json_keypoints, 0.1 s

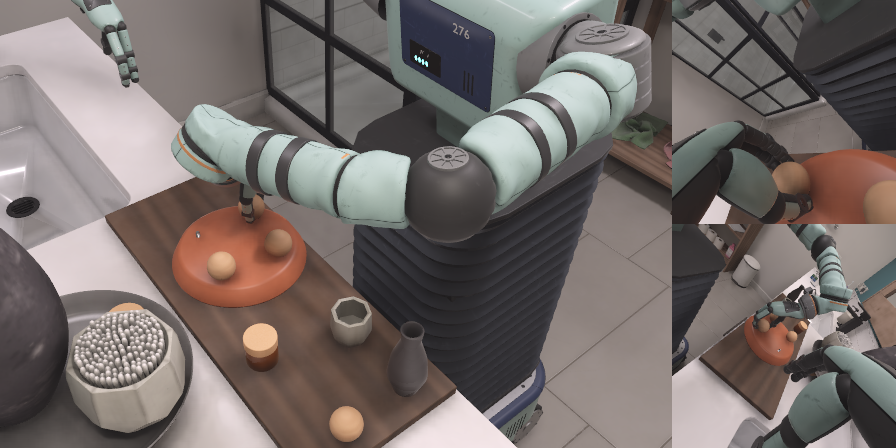R 481 -299 196, 0 0 -100, 7 100 0, 81, tips 13 -10 103, 18 89 104, 3 90 105. L 421 -44 62, 0 0 -100, 71 71 0, 31, tips 14 -17 105, 18 -60 105, 4 -61 106. Base. Camera 771 604 696, -45 -58 -68, -79 61 0
{"right": {"points": [481.3, -298.4, 316.3, 478.0, -348.8, 196.4, 484.9, -248.5, 196.2], "thumb": [12.6, -10.3, 103.3], "index": [17.8, 89.0, 104.3], "middle": [3.4, 89.6, 105.3]}, "left": {"points": [420.9, -43.7, 181.9, 439.3, -26.0, 62.0, 403.5, -61.7, 61.9], "thumb": [13.6, -17.4, 104.6], "index": [17.9, -60.0, 105.1], "middle": [3.7, -61.0, 105.6]}, "base": [0.0, 0.0, 0.000]}

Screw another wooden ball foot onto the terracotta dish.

{"right": {"points": [481.1, -298.4, 316.3, 477.8, -348.8, 196.4, 484.8, -248.5, 196.2]}, "left": {"points": [421.2, -44.4, 181.4, 443.1, -29.9, 61.5, 399.8, -58.8, 61.4], "thumb": [13.7, -16.4, 104.6], "index": [17.9, -61.6, 105.1], "middle": [3.7, -62.5, 105.6]}, "base": [-0.1, 0.0, 0.000]}
